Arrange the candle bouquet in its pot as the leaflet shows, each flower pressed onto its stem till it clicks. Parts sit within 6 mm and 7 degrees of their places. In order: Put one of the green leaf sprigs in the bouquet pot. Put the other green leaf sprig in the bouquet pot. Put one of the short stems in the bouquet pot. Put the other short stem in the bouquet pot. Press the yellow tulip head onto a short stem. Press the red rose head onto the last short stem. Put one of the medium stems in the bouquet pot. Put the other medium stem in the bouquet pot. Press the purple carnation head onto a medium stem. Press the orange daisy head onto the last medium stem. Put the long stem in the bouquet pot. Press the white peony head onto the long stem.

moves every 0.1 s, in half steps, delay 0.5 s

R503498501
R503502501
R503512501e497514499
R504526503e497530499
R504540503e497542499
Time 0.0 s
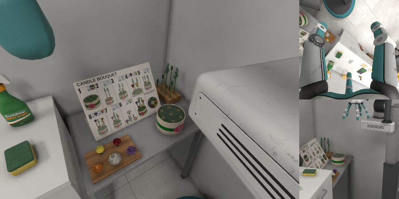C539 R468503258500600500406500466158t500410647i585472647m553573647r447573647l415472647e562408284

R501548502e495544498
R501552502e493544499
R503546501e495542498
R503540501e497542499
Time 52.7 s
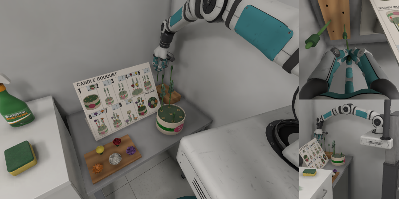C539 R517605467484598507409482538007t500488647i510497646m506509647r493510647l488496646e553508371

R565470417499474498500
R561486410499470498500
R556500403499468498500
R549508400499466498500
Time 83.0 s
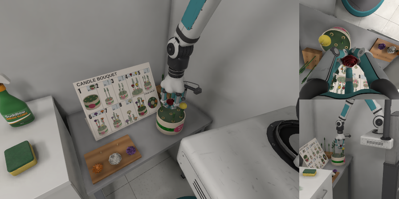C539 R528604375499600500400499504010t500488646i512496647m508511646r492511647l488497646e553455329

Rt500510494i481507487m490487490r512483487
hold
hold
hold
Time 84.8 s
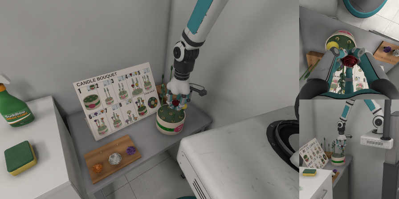C539 R533609378500600500400500505010t500488646i512497647m508511646r492510647l488497646e555457333

R502510499
R504510498
R504508498
R502508499
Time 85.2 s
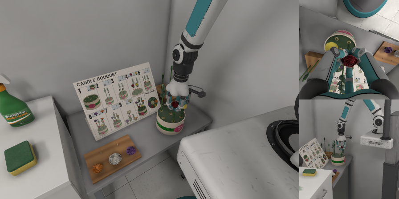C539 R533611378500600500400500505010t500488646i512497647m508511646r492510647l488497646e554458335

R502510499
R502510499
R502508499
R502508499
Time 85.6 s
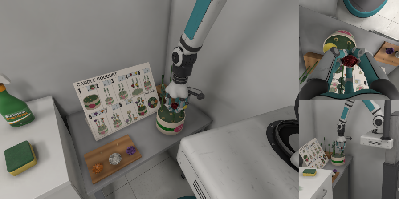C539 R533613378500600500400500505010t500488646i512496647m508511646r492510647l488496646e553460336

R504508498
R504508498
R504508498m491488491l519506487
R502508499
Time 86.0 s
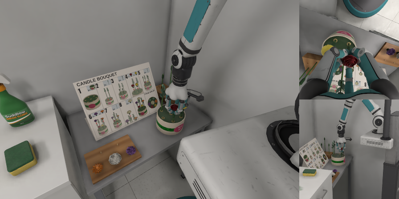C539 R533616378500600500400500505010t500488646i512496647m508511646r492510647l488496646e552461338

R502508499
R502510499
R504512498
R504514498
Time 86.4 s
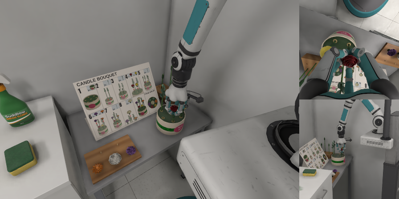C539 R533617378500600500400500505009t500488646i512496647m508511646r492510647l488496646e552462339

R504514498
R502512499
R502498499
Rt500511494m490487490r512485488l517505489
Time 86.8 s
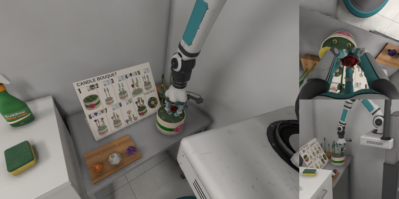C539 R533618378500600500400500505009t500488646i512496647m508511646r492510647l488496646e551463340

hold
hold
hold
R502500499
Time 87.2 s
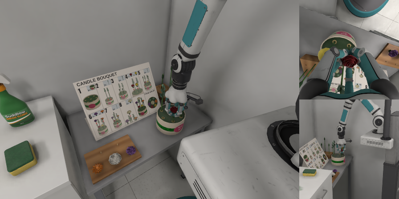C539 R533620378500600501400500505009t500488646i512496647m508511645r492510646l489496646e551464341

Rt500506496i489503494m494492495r507491494l510503494
Rt500501500i499500500m499499500r501499500l501500500
Rt500499500i501500500m500501500r500501500l499500500
Rm500501500
Rt500499499i500500499m500501499r500500499l500500499
Ri501500499m501501499r499501499l499500499
Rt500496500i504499500m503504500r497504500l496499500
Rt500491500i510497499m505507500r494508500l491497500
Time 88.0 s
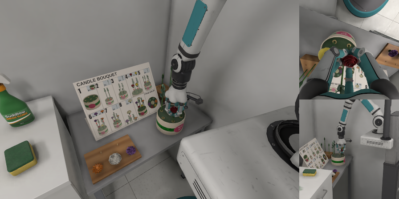C539 R533619378500600500400500505011t500487646i513496647m508511646r492511647l487496647e551464341

Rt500489501i512496499m507509501r494509500l489496500
Rt500488501i512496500m507510501r493510500l488496501
Rt500490501i509497501m507509501r494508501l490497501
Rm504505500r496506500
Rt500497500i503499500r498503500
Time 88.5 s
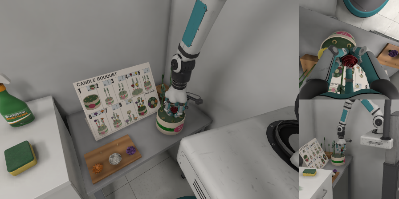C539 R533620378500600500400500505017t500484646i516495647m510514646r490513646l485495646e551464341

hold
R504494498
R504484498
R504468498
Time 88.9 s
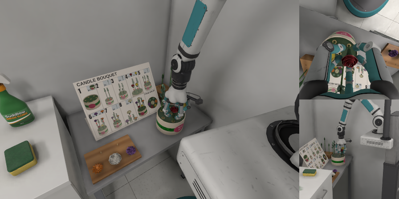C539 R533620378500600500400500505044t500470647i528491647m518525646r482524647l472491647e551464341

R502450499
R501434502
R501418506500502500500
R500408518
